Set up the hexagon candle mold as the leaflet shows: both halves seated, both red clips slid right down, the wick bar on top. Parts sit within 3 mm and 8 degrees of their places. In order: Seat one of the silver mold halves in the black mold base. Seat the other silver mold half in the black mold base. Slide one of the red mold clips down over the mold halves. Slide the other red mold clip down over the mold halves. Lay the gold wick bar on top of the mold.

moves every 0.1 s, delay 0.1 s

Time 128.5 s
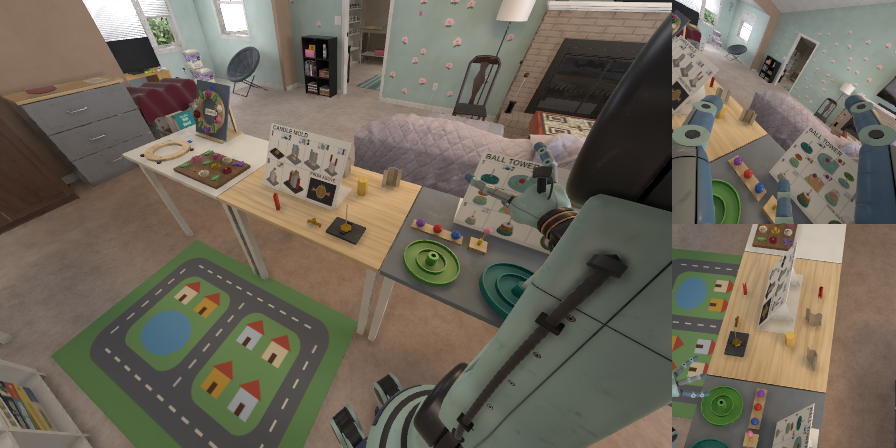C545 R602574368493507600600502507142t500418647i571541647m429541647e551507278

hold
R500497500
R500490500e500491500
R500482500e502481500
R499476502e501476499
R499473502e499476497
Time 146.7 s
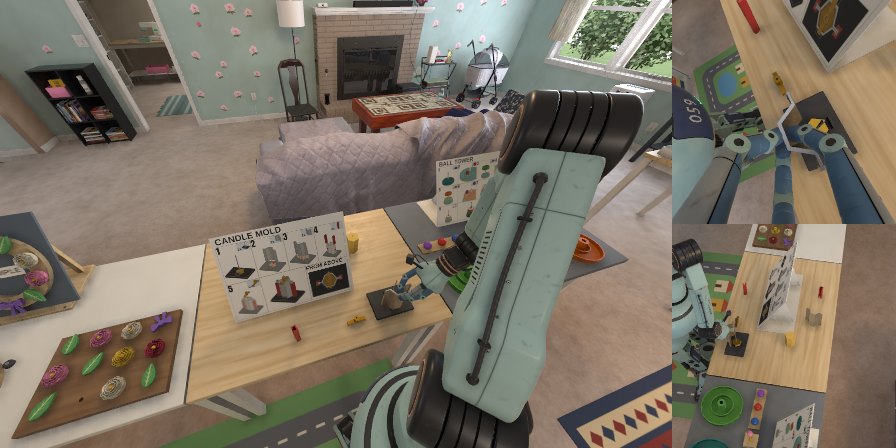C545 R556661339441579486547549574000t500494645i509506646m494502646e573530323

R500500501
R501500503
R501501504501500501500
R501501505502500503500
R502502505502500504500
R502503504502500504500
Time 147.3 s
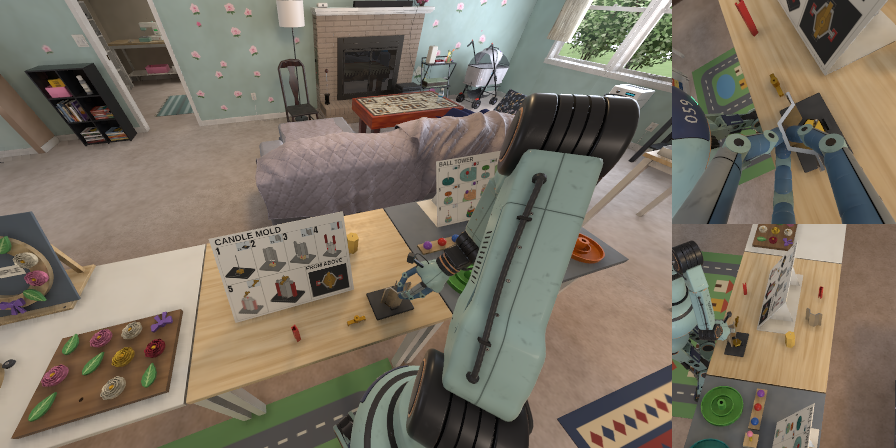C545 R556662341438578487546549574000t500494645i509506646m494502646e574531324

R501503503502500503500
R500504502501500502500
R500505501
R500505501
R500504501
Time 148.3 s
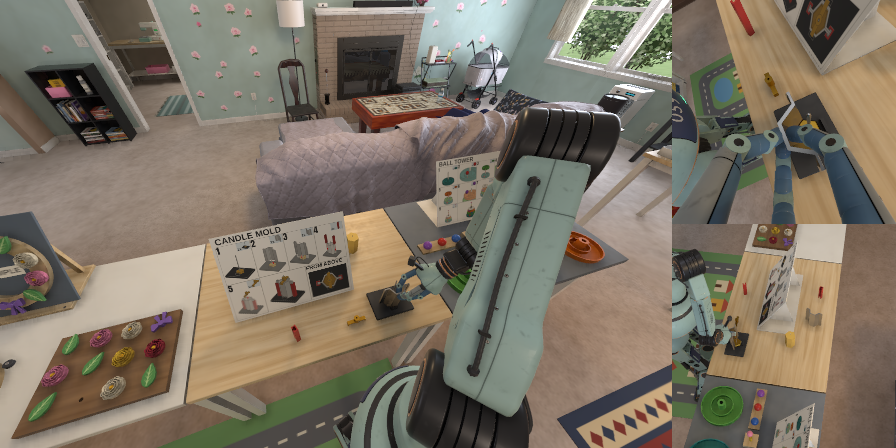C545 R556667342435575488544549575000t500494645i509506646m494502646e578536329

R500503500
R500501500
R500500500
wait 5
Rt500512493i483490489m517491489
Rt500501499i498499499m502499499
Rt500498500i501501500m498501500
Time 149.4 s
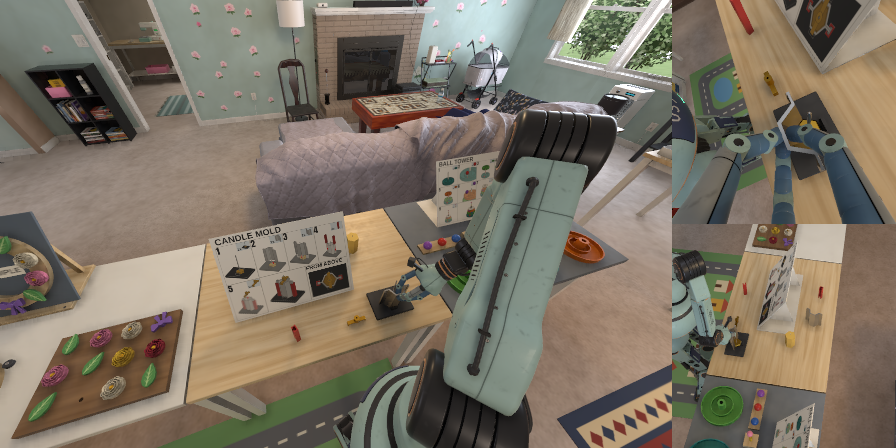C545 R556668342435575488544549575000t500493646i509506647m494502646e578537329

Rt500497500i503502500m497502500
Rt500495500i504503500m494504500
Rt500495500i504502499m495504500
Rm496504500
Rt500498500
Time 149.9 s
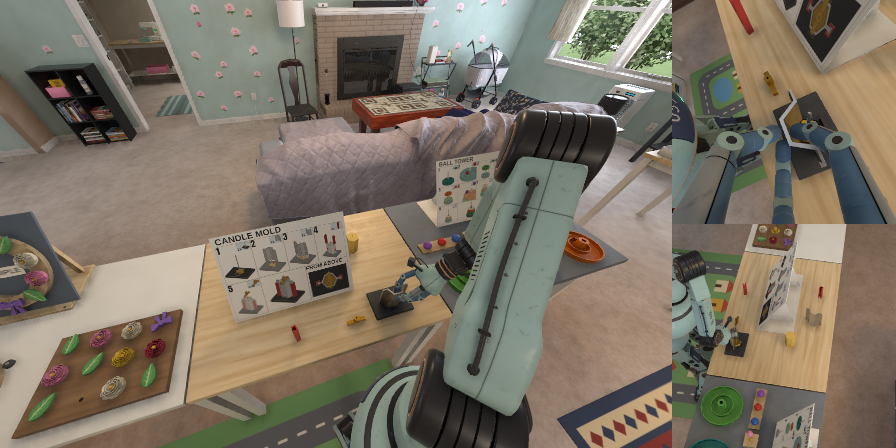C545 R556668342435575488544549575013t500487646i514509647m488506646e578537329

hold
hold
R500490500t500499500i499499500
R500478499
R499464493
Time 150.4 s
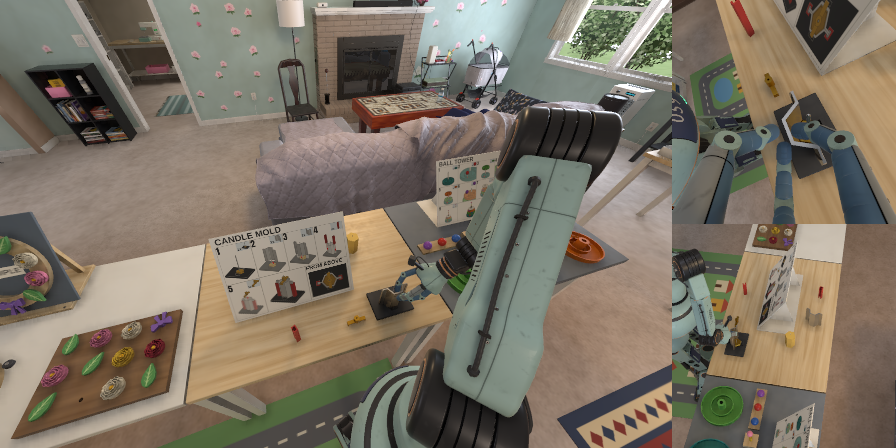C545 R556665342435575488544549575016t500485646i515509646m487507646e578536328

R499455486t500499500m499501500
R498455477
R498465472
R499483478
R500500488
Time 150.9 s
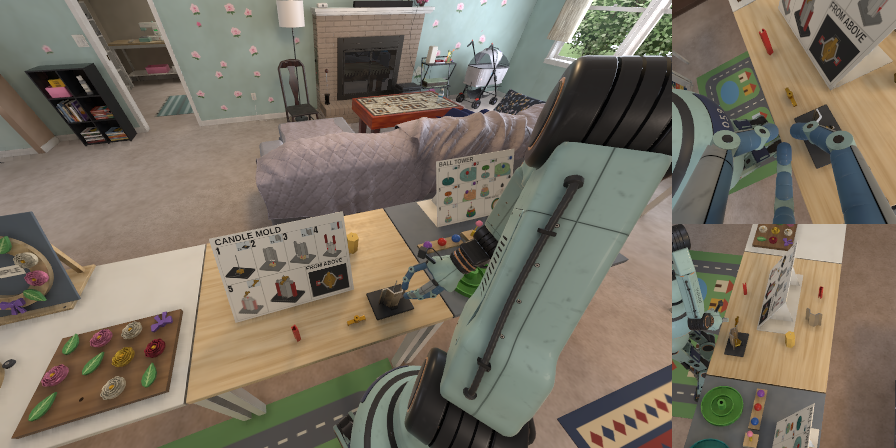C545 R556644332436576489544548576017t500484646i515508646m486508646e570519310

R500510495
R500512498
R500507499
hold
R500501500
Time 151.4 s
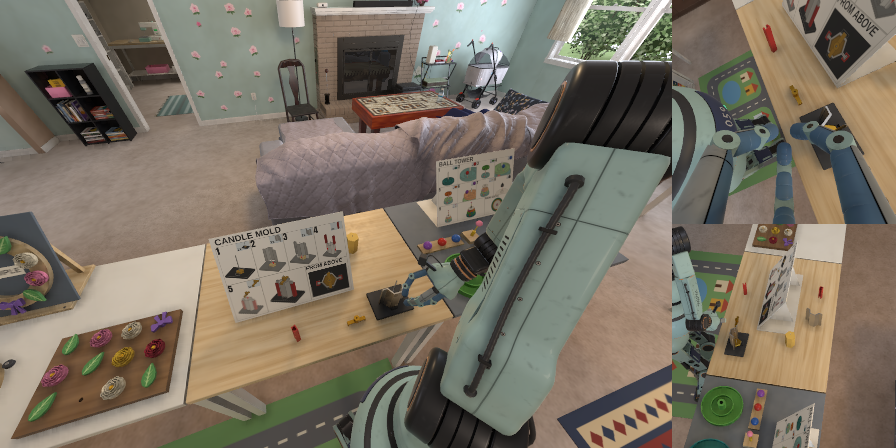C545 R556648329435575488544549575017t500484646i515508646m486508646e571521311

hold
hold
B500502499
B501506497
B501511494
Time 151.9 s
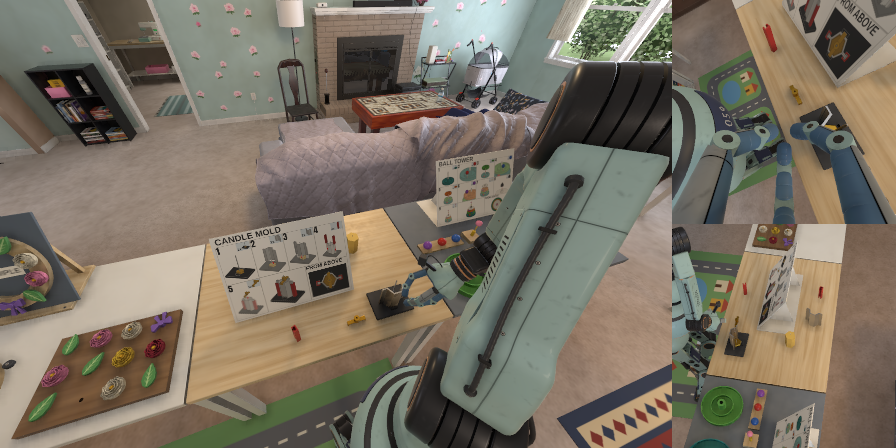C545 R556648330435575488544549575017t500484646i515508646m486508646e571521311

B502515491
B502519489
B503523488
B503526486
B504529484
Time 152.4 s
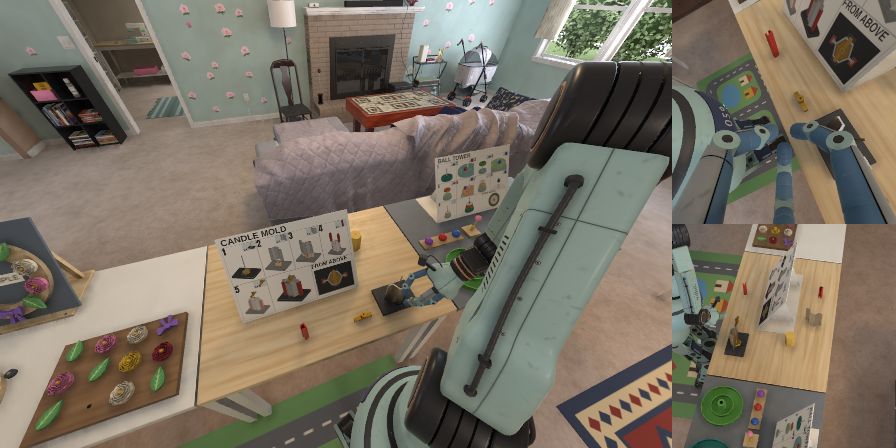C545 R556648330435575488544549575017t500484646i515508646m486508646e572521312

B504532483
B504534482
B504535480
B505536479
B505537480
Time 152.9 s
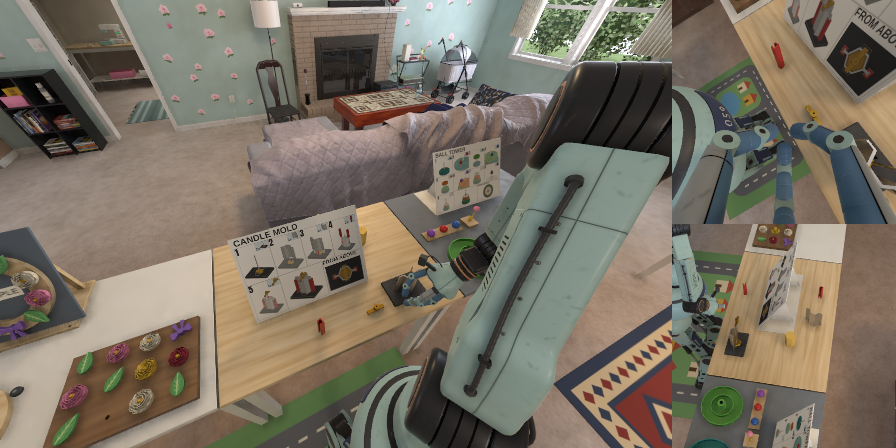C545 R556648330435575488544549575017t500484646i515508646m486508646e573521312

B505537480
B505537480
R500500500 B504536480
B504534481
B504531482
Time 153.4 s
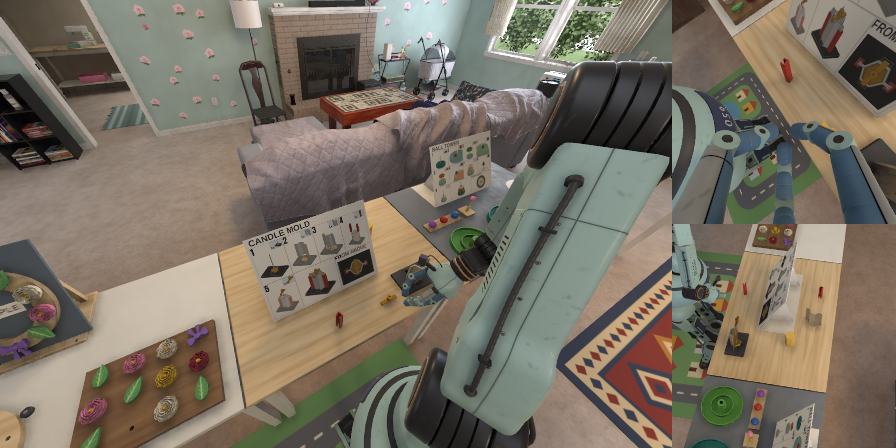C545 R556648330435575488544549575017t500484646i515508646m486508646e573521312

B504529484
B503526486
B503524487
B502520489
B502516491
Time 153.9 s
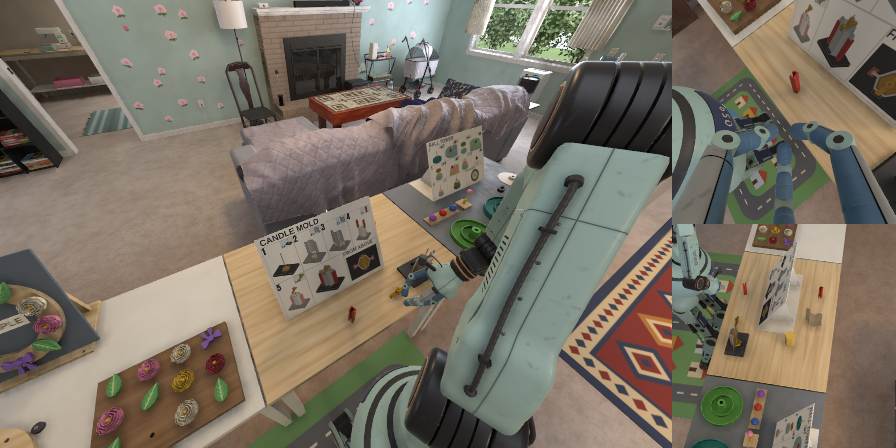C545 R556648330435575488544549575017t500484646i515508646m486508646e572521311

B501512493
B501507496
hold
hold
hold
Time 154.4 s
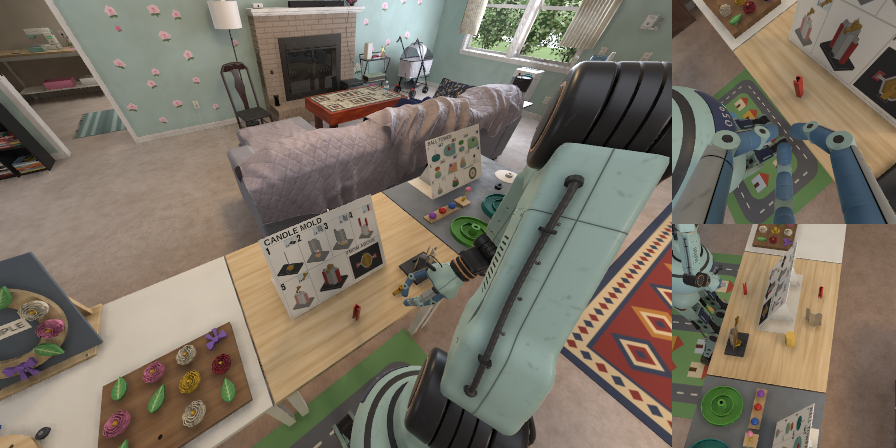C545 R556648330435575488544549575017t500484646i515508646m486508646e572521311

hold
hold
hold
hold
R500496501500501499500
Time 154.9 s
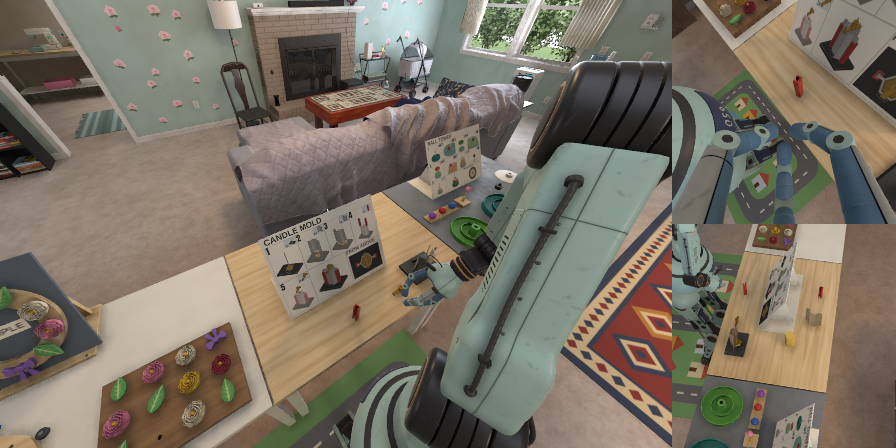C545 R556648330435575488544549575017t500484646i515508646m486508646e571521311

R498490504500503498500t500494500i505503500m494503500
R490483517500507495500
R483476533501510492500
R478473542501511492500
R476471545501510493500
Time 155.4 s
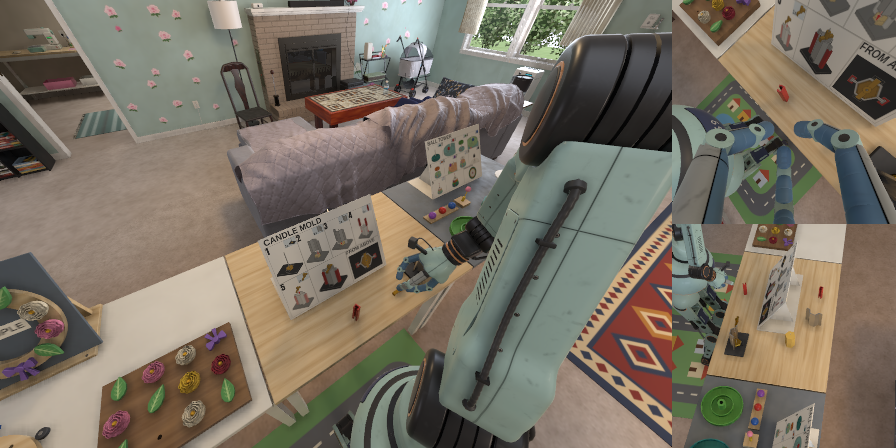C545 R550638342443582497558543569028t500478646i519511646m481511646e559514303

R476470547501510494500
R476470548501509495500
R476471548501509495500
R476473548501509495500
R476474549501508494500
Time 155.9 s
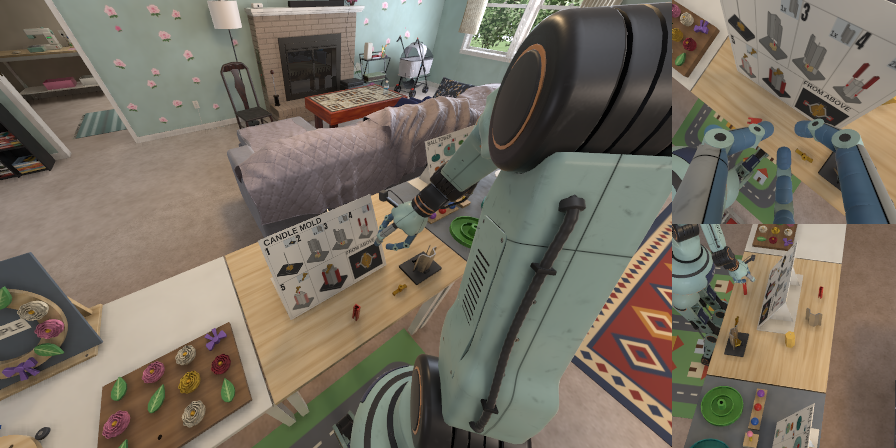C545 R538624366453588505573535559029t500478646i520511646m480511646e551512298

R475476550501508494500
R474479550501509495500
R474482551501509495500
R474487551501509494500
R473492552501509494500
